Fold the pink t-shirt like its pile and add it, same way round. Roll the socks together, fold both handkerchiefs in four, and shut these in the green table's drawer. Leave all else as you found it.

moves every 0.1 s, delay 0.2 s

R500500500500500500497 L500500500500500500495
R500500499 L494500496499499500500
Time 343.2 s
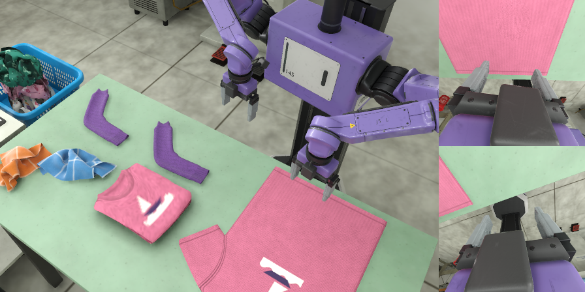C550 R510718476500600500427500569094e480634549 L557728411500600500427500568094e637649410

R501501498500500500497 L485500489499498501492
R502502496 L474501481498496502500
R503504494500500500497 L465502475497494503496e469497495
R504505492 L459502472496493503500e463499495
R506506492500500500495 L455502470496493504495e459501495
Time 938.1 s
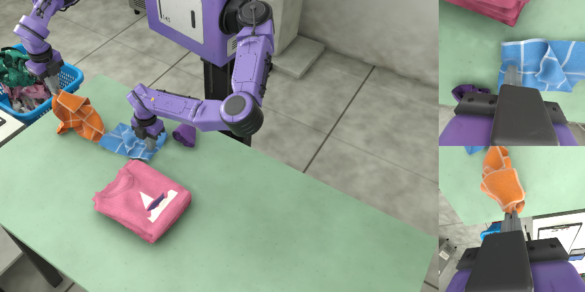C550 R363714497500600500445500416003e358675579 L438755470500600500413500550000e509676430

hold
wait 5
R499499500
R497499500
R496498501
R495497501
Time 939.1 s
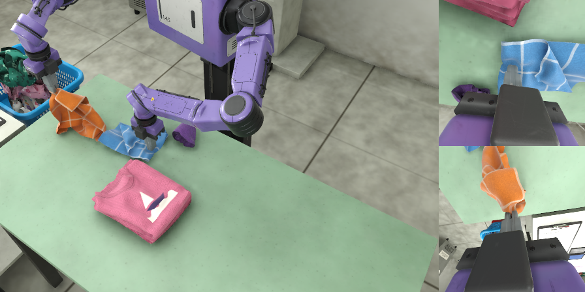C550 R362714497500600500445500416003e358674579 L438755470500600500413500550000e509676430

R495497501
R496498501
hold
R499499500
hold
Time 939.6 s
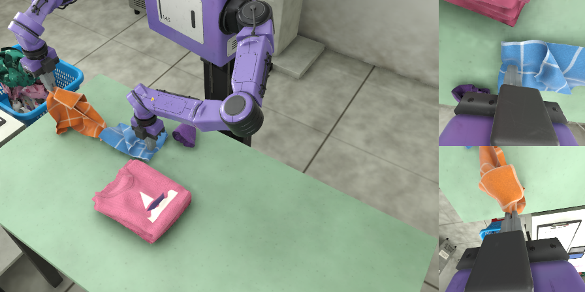C550 R361713498500600500445500416003e358674580 L438755470500600500413500550000e509676430

hold
R500500500
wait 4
R499499500
R497499501
R496498501
R495498501
R495497501
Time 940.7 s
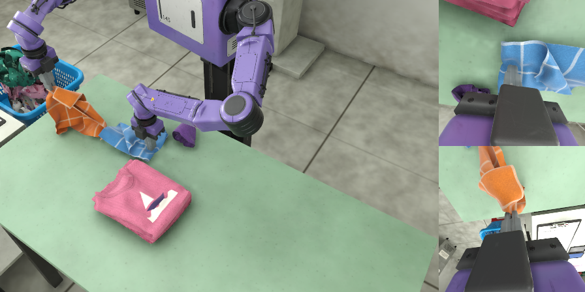C550 R360712498500600500445500416003e358673580 L438755470500600500413499550000e509676430

R495497501
R495497501e501503500
R496498501e501503500
R497499501
hold
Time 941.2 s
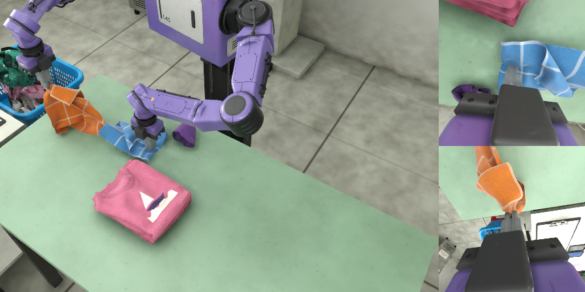C550 R358711499500600500445500416003e358674581 L438755470500600500413499550000e509676430

hold
hold
hold
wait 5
R498505500
R495511501
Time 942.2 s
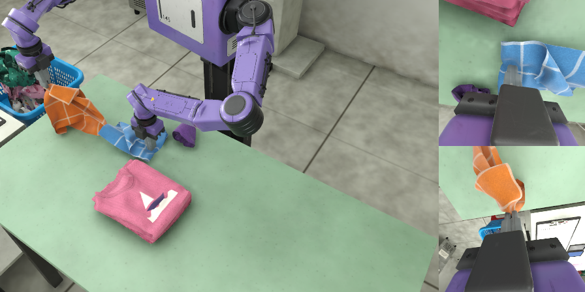C550 R357711499500600500445500416003e358674581 L438755470500600500413499550000e509676430

R492517501
R490520501
R490522501
R491522500
R491523500e504513500
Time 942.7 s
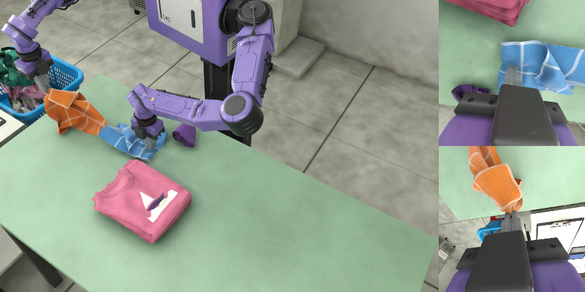C550 R354718499500600500445500416003e359676582 L438755470500600500413499550000e509676430

R492524499
R492522499
R493517499
R494509500
R495503501
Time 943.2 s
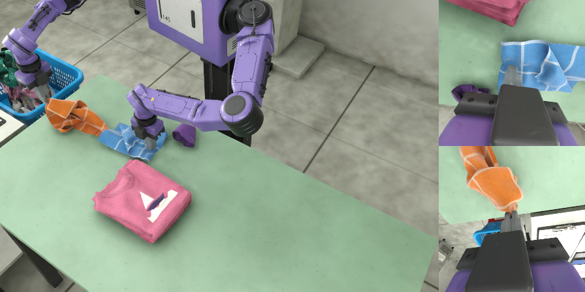C550 R350728499500600500445500416003e360681582 L438755470500600500413499550000e509676430

R495500501
R495499501
R495499501
R496498501
R497498501
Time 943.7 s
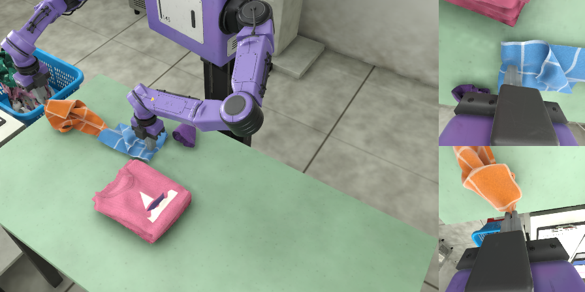C550 R348729500500600500445500416003e360681582 L438755470500600500413499550000e509676430

R497498501
hold
hold
hold
hold
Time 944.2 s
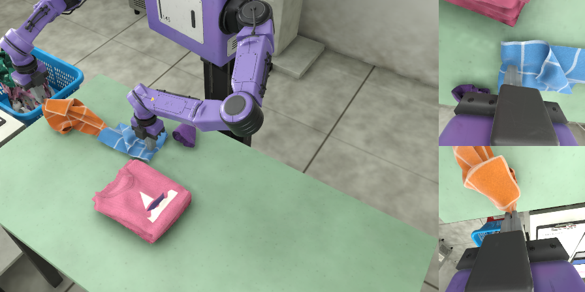C550 R347728500500600500445500416003e360681583 L438755470500600500413499550000e509676430

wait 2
R499500500
R498499500
R496499501
R495499501
R495499501
R495498501
R495498501
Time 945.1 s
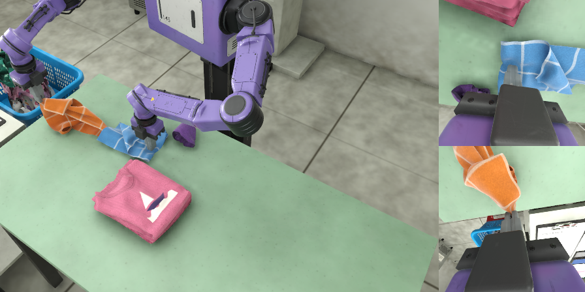C550 R346728501500600500445500416003e360680583 L438755470500600500413499550000e509676430

R495498501
R496499501
R497499501e498494501
hold
R499500500
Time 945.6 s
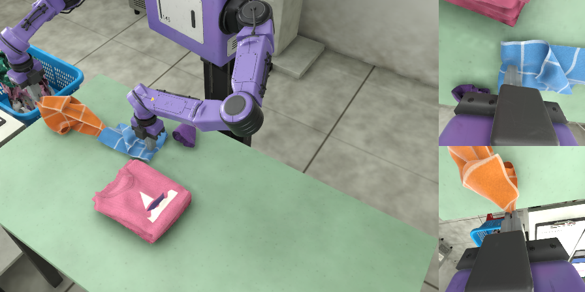C550 R344727501500600500445500416003e360679583 L438755470500600500413499550000e509676430

hold
hold
hold
hold
hold
hold
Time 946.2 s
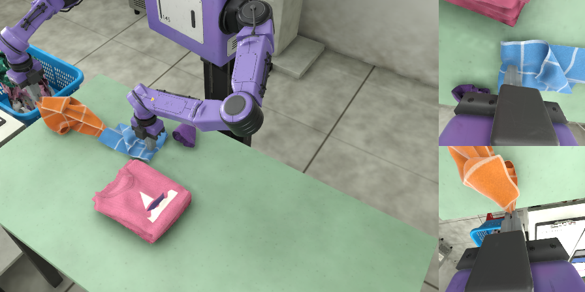C550 R344727501500600500445500416003e359678583 L438755470500600500413499550000e509676430

hold
hold
hold
hold
hold
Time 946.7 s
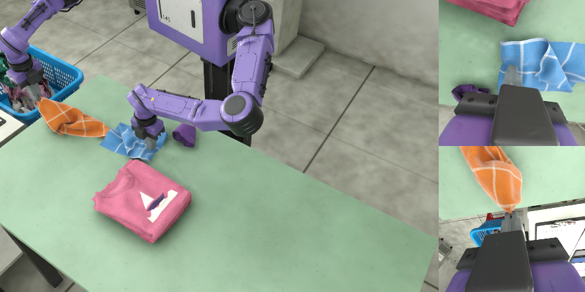C550 R344727501500600500445500416003e359678583 L438755470500600500413500550000e509676430

hold
hold
R500500500500500500490
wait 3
R500499499
R501495498
R503490497
R506482494
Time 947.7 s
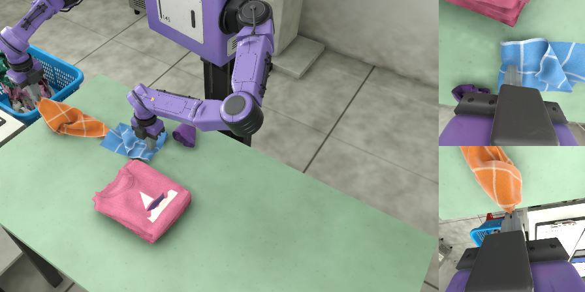C550 R344727501500600500445500416003e359678583 L438755470500600500413500550000e509676430

R509476492
R511470490
R513467489e497488488
R514466489e497487486
R515468488e497486485
